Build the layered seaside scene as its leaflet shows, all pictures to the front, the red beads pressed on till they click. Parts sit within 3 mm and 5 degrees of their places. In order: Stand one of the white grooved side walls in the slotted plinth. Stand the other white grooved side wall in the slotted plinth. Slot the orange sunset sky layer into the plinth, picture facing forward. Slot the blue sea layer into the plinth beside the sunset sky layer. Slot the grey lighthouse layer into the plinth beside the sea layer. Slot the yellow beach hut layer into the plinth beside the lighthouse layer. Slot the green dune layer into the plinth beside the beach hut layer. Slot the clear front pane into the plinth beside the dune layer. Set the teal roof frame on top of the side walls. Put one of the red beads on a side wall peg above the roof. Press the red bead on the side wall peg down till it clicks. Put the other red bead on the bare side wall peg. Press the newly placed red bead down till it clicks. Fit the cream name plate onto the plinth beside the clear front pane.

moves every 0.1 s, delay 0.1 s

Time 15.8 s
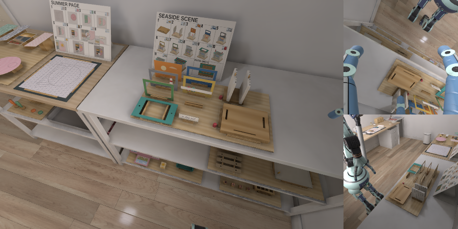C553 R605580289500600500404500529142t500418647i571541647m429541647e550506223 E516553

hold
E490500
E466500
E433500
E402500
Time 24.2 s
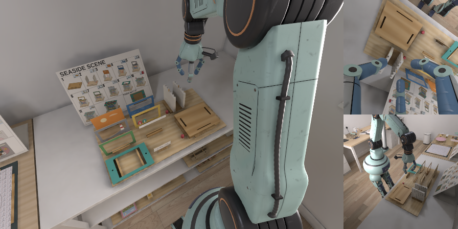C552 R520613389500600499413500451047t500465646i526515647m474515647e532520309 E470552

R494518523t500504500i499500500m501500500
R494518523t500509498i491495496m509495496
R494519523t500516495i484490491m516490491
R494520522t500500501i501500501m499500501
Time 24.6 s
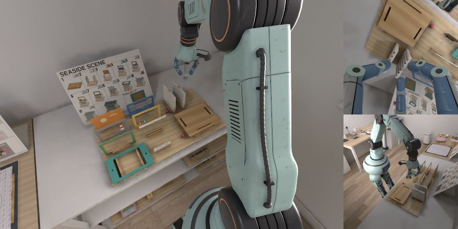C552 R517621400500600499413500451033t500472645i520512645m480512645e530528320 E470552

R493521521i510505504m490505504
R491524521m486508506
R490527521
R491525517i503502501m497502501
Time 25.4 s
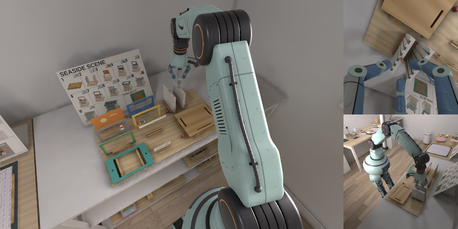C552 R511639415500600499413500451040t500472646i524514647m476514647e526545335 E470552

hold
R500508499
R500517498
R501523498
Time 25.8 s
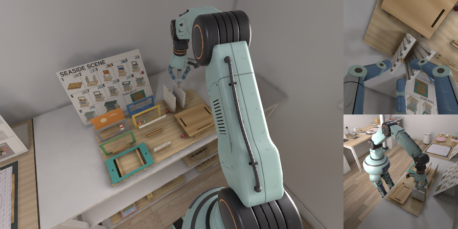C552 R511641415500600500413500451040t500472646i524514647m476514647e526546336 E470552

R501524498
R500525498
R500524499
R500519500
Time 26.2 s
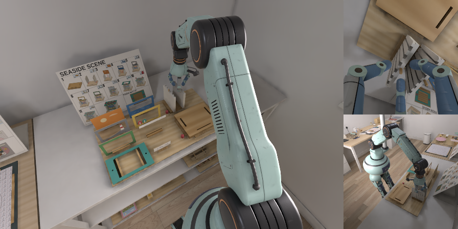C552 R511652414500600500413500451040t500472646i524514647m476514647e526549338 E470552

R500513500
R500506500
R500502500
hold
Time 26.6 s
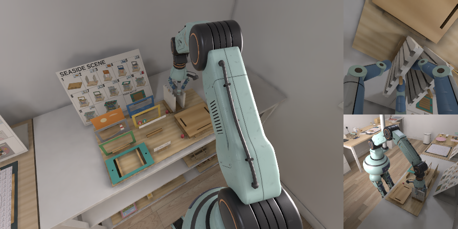C552 R511657414500600500413500451040t500472646i524514647m476514647e525552339 E470552

hold
Rt500508502i493496501m507496501
hold
Rt500510501i493496500m507496500
Rt500509498i495497499m505497499
Rt500507498
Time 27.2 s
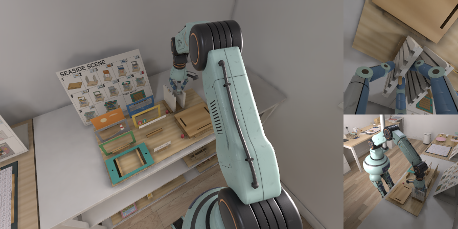C552 R511657414500600500413500451025t500480648i518510648m482510648e525552339 E470552

Rt500505498i497499499
Rt500507498i496498499m504498499
Rt500510497i495496498m505496498
Rt500511496i495494497m506495497
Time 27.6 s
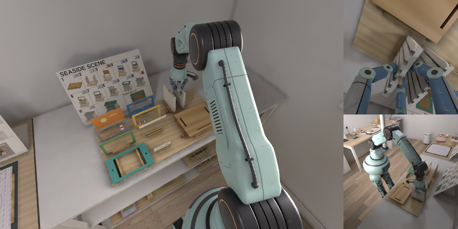C552 R511657414500600500413500451020t500484647i516510647m484510647e525552339 E470552

Rt500512495i495493497m505493497
Ri495491497m505491497
Rt500511493i496489496m504489496
R500498500
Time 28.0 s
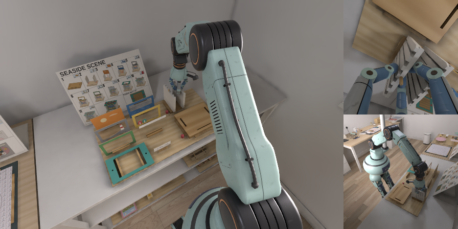C552 R511657414500600500413500451017t500486647i514510647m486510647e525552339 E470552

R500492500
R500484499
R502476497
R504473493
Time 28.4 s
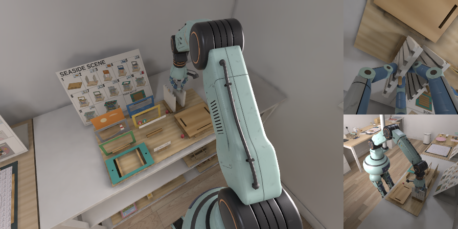C552 R511655414500600500413500451016t500485647i514509646m486509646e525550338 E470552

R510481482
R516491470
R522497461
R523499454
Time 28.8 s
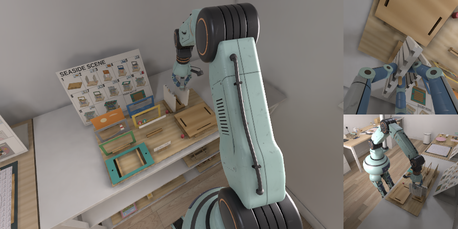C552 R516646406500600500413500451016t500485647i514508646m486509646e528540331 E470552

R517500451
R507500451
R494501458
R485503467
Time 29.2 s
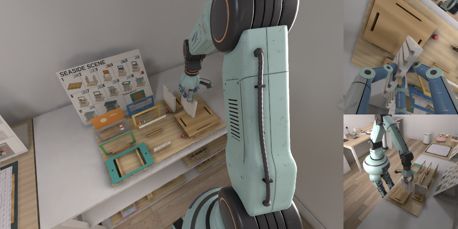C552 R522646385500600500413500451016t500485647i515508646m486509646e531527319 E470552

R487508479
R493510490
R498507497
R499502499
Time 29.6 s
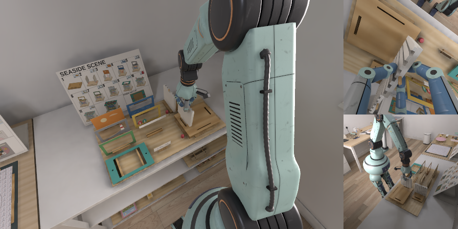C552 R518649375500600500413500451016t500485647i515508646m486509646e529524315 E470552

R499500500500499500500
R500500500
hold
hold
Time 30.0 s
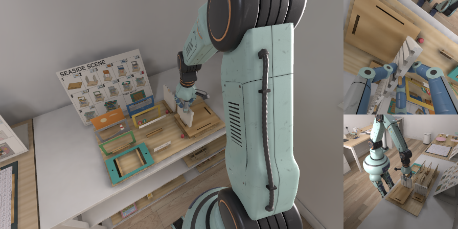C552 R517649375500600500413500450016t500485647i515508646m486509646e529524315 E470552

hold
R499504499500501500500
R498508499
R499509499
R500508500
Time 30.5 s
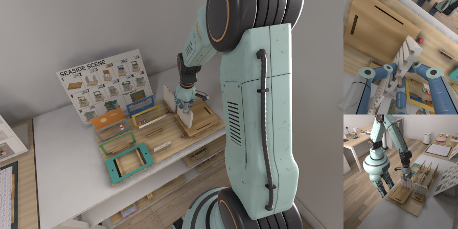C552 R517651374500600500413500451016t500485647i515508646m486509646e528525316 E470552

R500509500
R500510500
R500506500
hold
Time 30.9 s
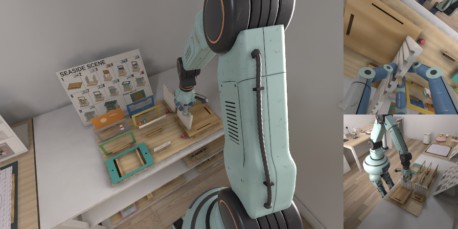C552 R517655374500600500413500451016t500485647i514508646m486509646e528527318 E470552

hold
Rt500502500i501500500m499500500
R500498500t500501500i500500501m499500500
R500491500t500499500i501500500m499500500
R500481500t500498499i502501500m498501500
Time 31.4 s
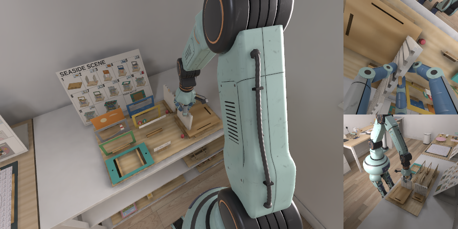C552 R517655374500600500413500451019t500483647i515510647m485510647e528527318 E470552

R500471500t500496499i504502499m496502500
R500466501t500488499i511505500m489505500
R498473505t500490500i508504500m492504500
R493483512
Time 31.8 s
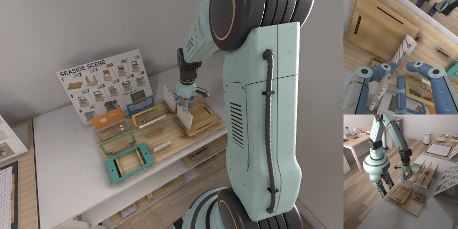C552 R517644375500600500413500451028t500478647i519511646m481511647e529522312 E470552

R484491527t500499500
R477496539
R472500547
R470501549
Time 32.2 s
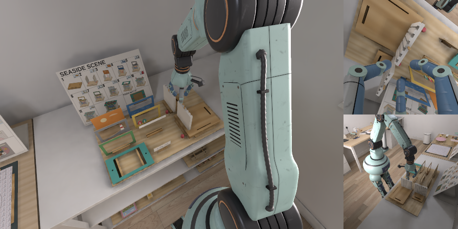C552 R511639385500600500413500451040t500472647i524514647m476514647e527526317 E470552

R474505543
R479509534
R487514521
R495517509
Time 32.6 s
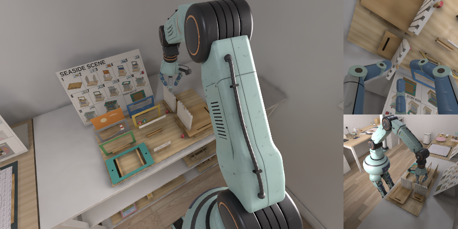C552 R501640402500600499413500451040t500472647i524514647m476514647e521540329 E470552

R499511502
hold
R500500500
hold
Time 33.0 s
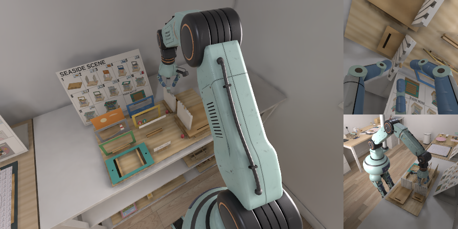C552 R498646406500600500413500451040t500472647i524514647m476514647e520543332 E470552

R501501500
R501508500
R500515500
R500520501
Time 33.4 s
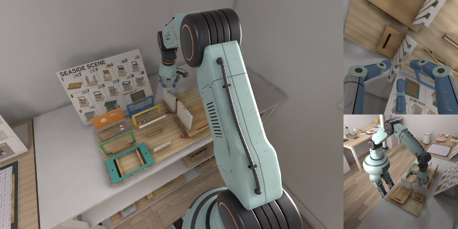C552 R498648407500600500413500451040t500472647i524514647m476514647e520544333 E470552

R500522500
R500519500
R500513500
R500507500
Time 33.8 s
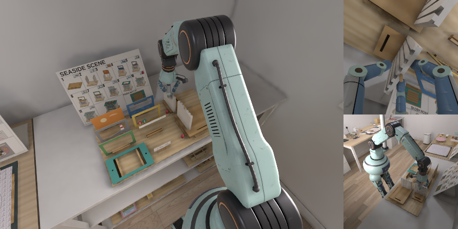C552 R498656407500600500413500451040t500472647i524514647m476514647e519548335 E470552

hold
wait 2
Rt500509502i494496501m506496501
hold
Rt500510500i493496500m507496500
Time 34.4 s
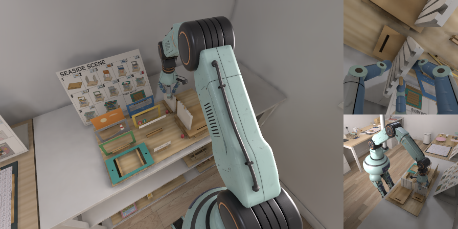C552 R498657407500600500413500451038t500474647i524514647m476514647e519549336 E470552

Rt500508498i494497499m506497499
hold
Rt500505498i497498499m503498499
Rt500507498i496497499m504497499
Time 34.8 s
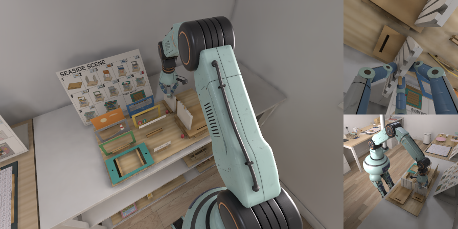C552 R498657407500600500413500451021t500484647i516510647m484510647e519549336 E470552

Rt500509498i495495499m505495499
Rt500511497i494494498m506494498
Rt500512496i495492497m505492498
Rt500512494i495491496m505491496
Rt500512493i496490496m504490496
R500498500
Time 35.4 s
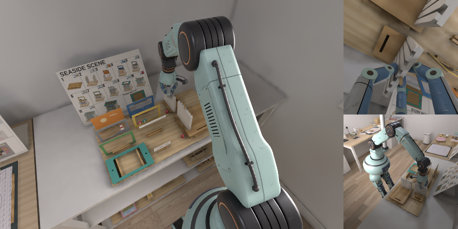C552 R498657407500600500413500451017t500486648i514510647m486510648e519549336 E470552

R500490500
R500482500
R502475500500503500500
R504473501499507500500
